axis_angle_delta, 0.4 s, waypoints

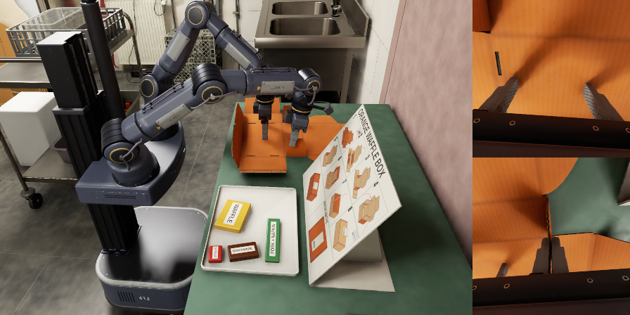R 597 -45 62, -17 -1 -99, 5 -100 0, 2. L 498 115 15, 1 0 -100, 1 -100 0, 95. Base. Camera 546 -1113 744, -11 81 -57, 99 11 -4

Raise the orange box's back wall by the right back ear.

right position: -0.4 0.0 0.0; rotation: 0.01 -1.00 0.00 4.2; gripper: 0.0
left position: 0.0 0.0 -1.4; rotation: 0.18 0.21 -0.96 0.2; gripper: 9.5
base: 0.0 0.0 0.0
